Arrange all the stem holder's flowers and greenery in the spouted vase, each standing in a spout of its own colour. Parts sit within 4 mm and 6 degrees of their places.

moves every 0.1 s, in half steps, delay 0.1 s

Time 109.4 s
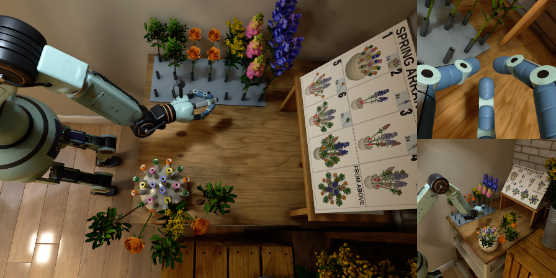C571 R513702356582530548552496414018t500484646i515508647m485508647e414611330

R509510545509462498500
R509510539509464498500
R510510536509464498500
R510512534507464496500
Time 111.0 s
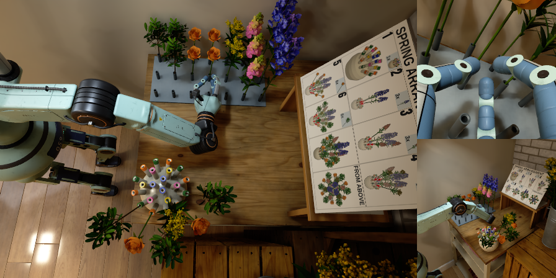C571 R513713381512509599599505488018t500484646i515508647m485508647e437655326

hold
hold
R502500506
R504500515
R506500526499500498500
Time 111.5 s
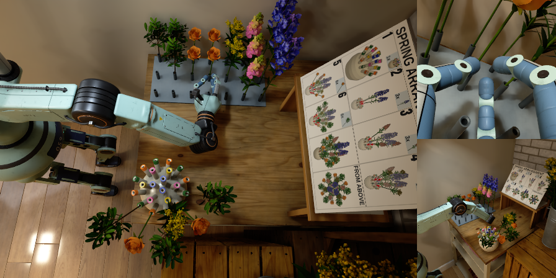C571 R513713382512509599599504488018t500484646i515508647m485508647e437655327

R507500533
R508500538500502497500
R507502536
R503502529
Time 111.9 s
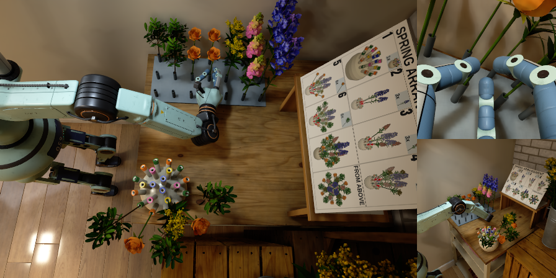C571 R515713390513509599599503487018t500484646i515508647m485508647e437655331

R503500519
R502500509
hold
hold
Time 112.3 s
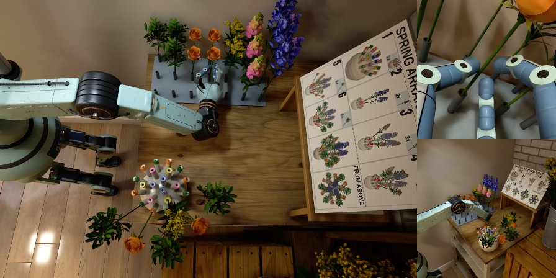C571 R515714392513509599599503487018t500484647i515508647m485508647e437656333

R496500501
R493500501
R493500501
R493500501
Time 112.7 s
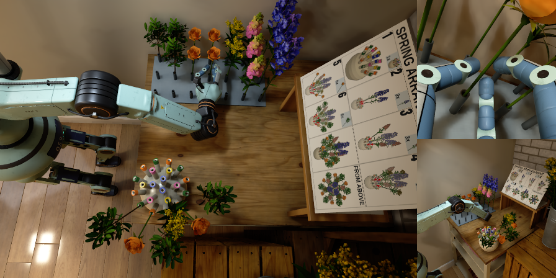C571 R514714392513509599599503487018t500484647i515508647m485508647e437654333

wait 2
R500500500
hold
Rt500504501i497498500m501500500
Rt500510496
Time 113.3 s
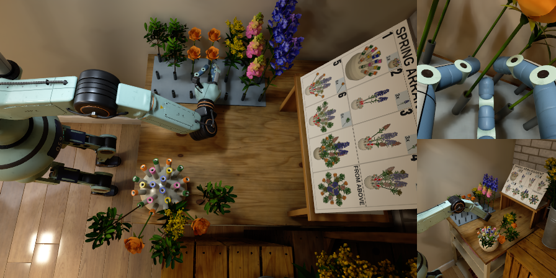C571 R513714393513509599599503487017t500484647i514508647m486508647e437654333

Rt500511496
Rt500512494
Rt500511494i498498499m501499500
Rt500511493i497496498m501497499
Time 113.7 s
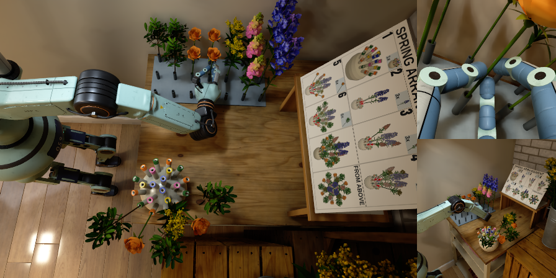C571 R513714393513509599599503487010t500493644i512510648m486510647e437654333

Rt500512492i498493497m502495498
Ri498492497m502494498
Ri497491497m502492497
hold
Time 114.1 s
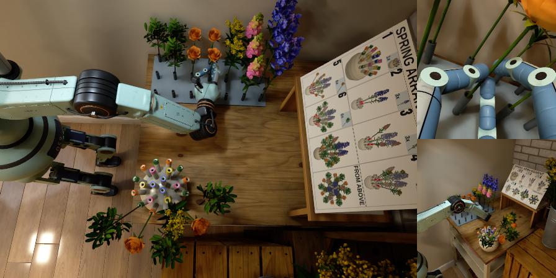C571 R513714393513509599599503487009t500494643i512509647m486509647e437654333

hold
R500500500
R497498500
R497488500
R500474500
R500460500
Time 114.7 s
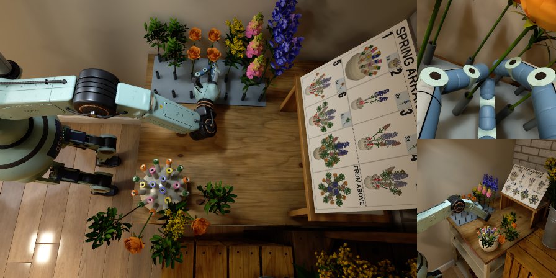C571 R513712393513509599599503487009t500494643i512509647m486509647e436651333

R500452500
R500454500
R500460494500502500500
R499470483499510498500
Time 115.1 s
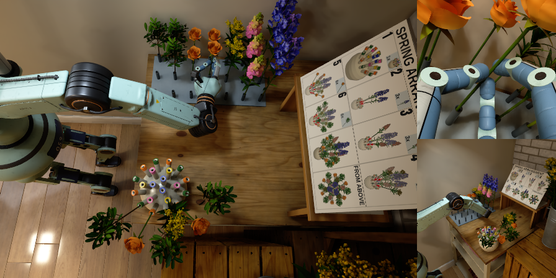C571 R513702392513509599599503487009t500494643i512509647m486509647e434644333

R498480470497518497500
R495488457495526497500
R494490450493532498500
R493492448493534498500
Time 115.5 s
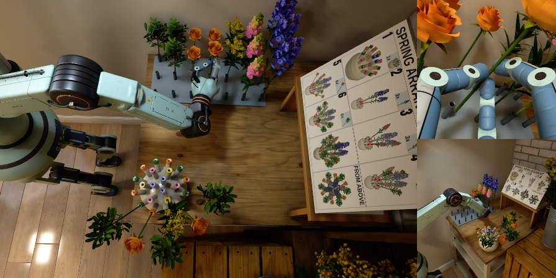C571 R513698385529511595596500471009t500494643i512509647m486509647e429632330

R493494451492534496500
R494494453492536496500
R495494454492538499500
R497494456490536501500
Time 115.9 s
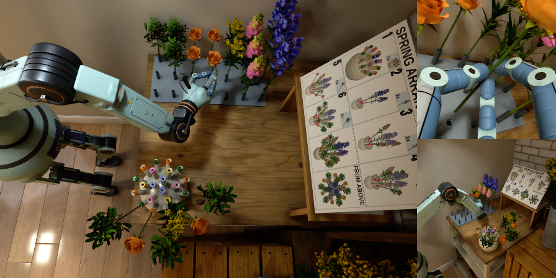C571 R512697374553515583584496447009t500494643i512509647m486509647e421620328

R497494456490536501500
R498494454492536499500
R500494453490536501500
R499494452490536503500
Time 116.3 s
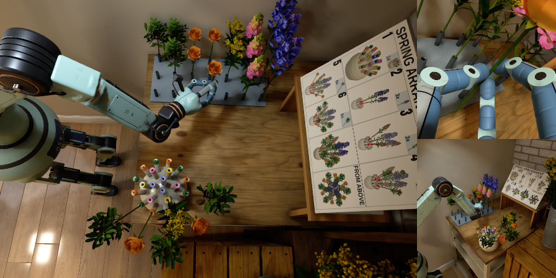C571 R512696363574520565567491426009t500494643i512509647m486509647e414612329

R499494452490538503500
R497494450490536503500
R497494447490536503500
R496494446490536503500
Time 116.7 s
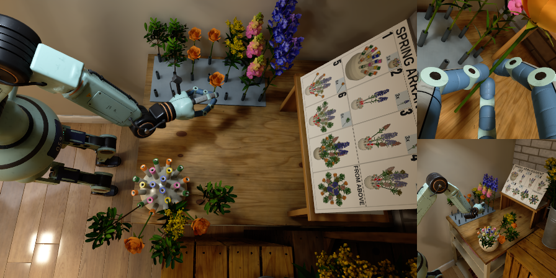C571 R512695351587526541545486412009t500494642i512509647m486509647e408606331

R498492444488536505500
R496490443488536505500
R495490441490536506500
R495488439488538507500
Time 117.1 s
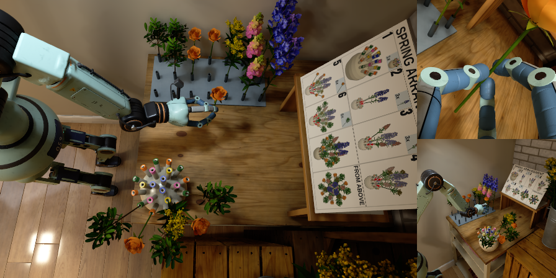C571 R512693338594531514521480404009t500494642i512509647m486509647e403601333

R495486439488536507500
R495486439489536509500
R494486434491536511500
R492484431489536512500
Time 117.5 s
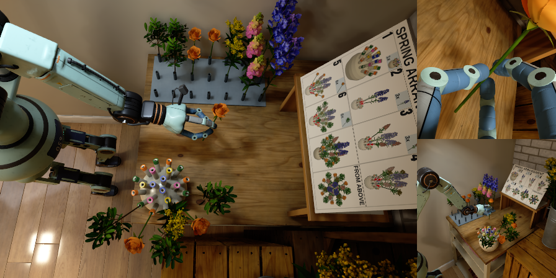C571 R510691323592538486497473404009t500494642i512509647m486509647e399598334

R492482428490536513500
R494480424493534516500
R494478419493532519500
R493480420494528518500
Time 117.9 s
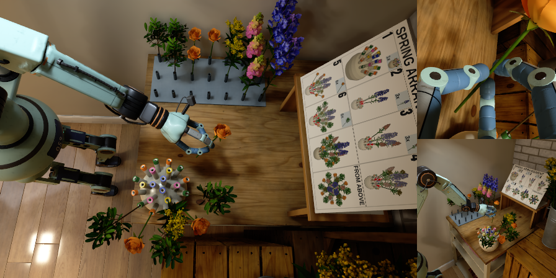C571 R508687306580546462477465409009t500494642i512509647m486509647e396596333

R495484429497524515500
R497492447499516511500
R497500469501508507500
R498502486500504503500
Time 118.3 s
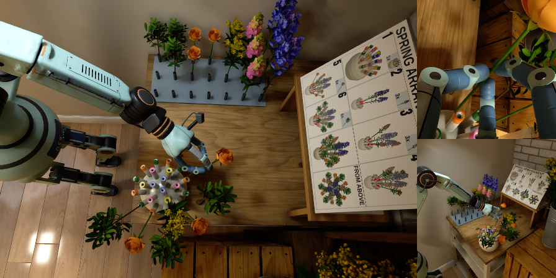C571 R507685292569553451468461414009t500494642i512509647m486509647e396597331

hold
R500500500
hold
hold
R498502501497498500500
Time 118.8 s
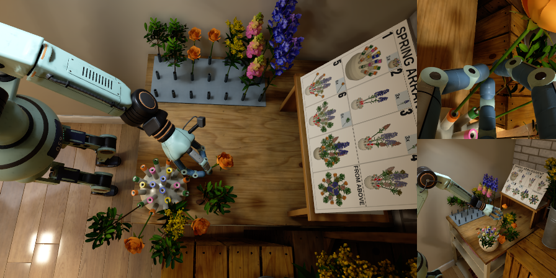C571 R506685291568553450468460414009t500494642i512509647m486509647e397597331

R498506501493498501500
R498506501493496501500
R497506503493496501500
R496506501
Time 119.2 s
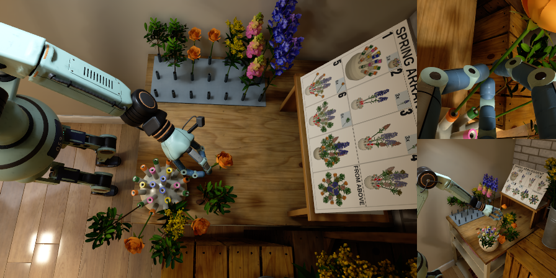C571 R506686291569551449470457415009t500494642i512509647m486509647e397597331

R494508500
R493510498
R493510498
R493508498
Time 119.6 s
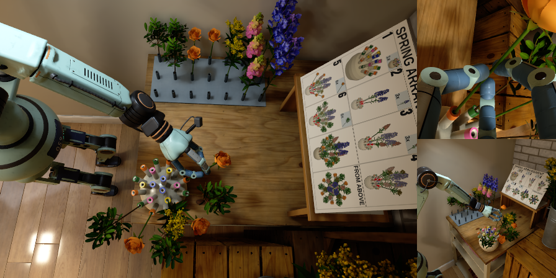C571 R505688291569551449470456416009t500494642i512509647m486509647e398597331

R496508498
R496508498
R493508498
R492508499
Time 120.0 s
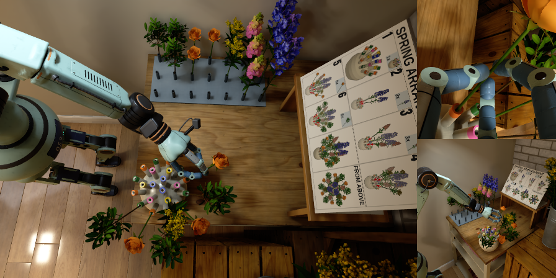C571 R504690291569551449470455416009t500494642i512509647m486509647e398598331

R493510498
R496510498
R494508500
R493508498
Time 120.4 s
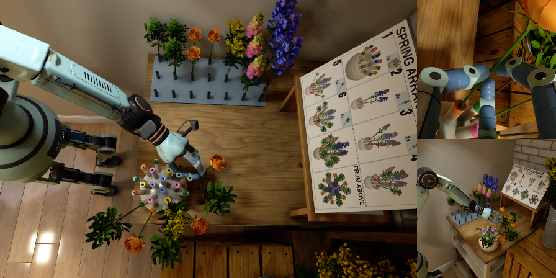C571 R502692291569551449470456416009t500494642i512509647m486509647e398598331

R493508498
R494510500
R494508500
R494508500
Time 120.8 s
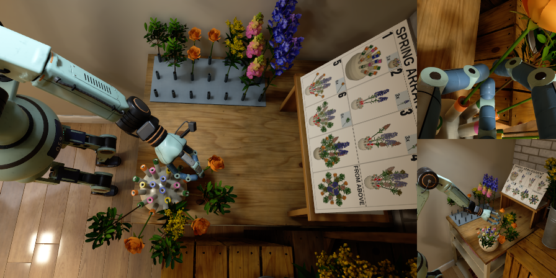C571 R501694290569551449470456416009t500494642i512509647m486509647e399598331

R493508498
R493510498
R493510498
R493510498
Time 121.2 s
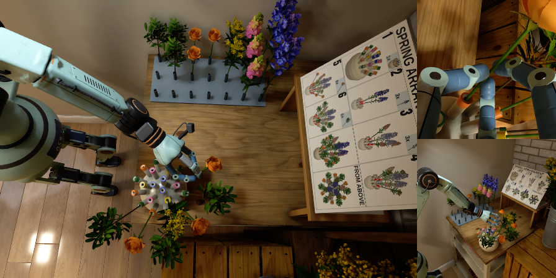C571 R499696290569551449470456416009t500494642i512509647m486509647e399598330

R494508500
R500500500
hold
hold
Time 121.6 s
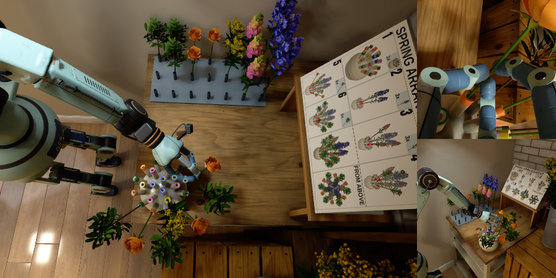C571 R499696290569551449470456416009t500495642i512509647m487509647e399598330

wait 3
Rt500510494i496494497m503495498
Rt500505497i499496499m501496499
R499500498t500499500i501500500m499500500
Rt500498500i502501500m498501500
hold
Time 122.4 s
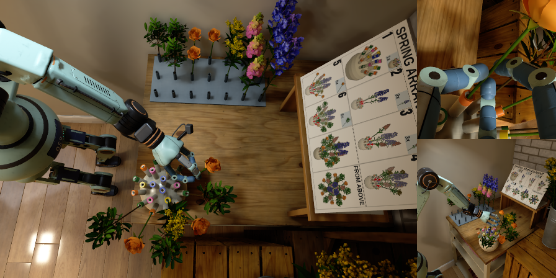C571 R499696290569551449470456416012t500493643i513511647m486510647e399598330

Ri501500500
hold
hold
Ri501499500
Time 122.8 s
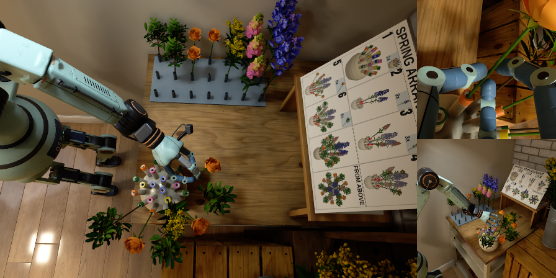C571 R499696290569551449470456416014t500492643i514511647m485511647e399598330

R497496503
R489490509
R482486515500498500500
R478484524500498497500m501499500
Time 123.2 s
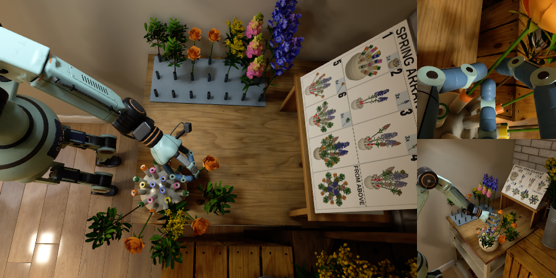C571 R496695291570551449471456415014t500492643i515510647m485511647e397597331

R479488541502494496500t500497501m501498500
R483496561505486493500t500494503i500499500
R484506581507478489500t500493503i500499499
R483516592508472488500t500494503i500499499m500499500
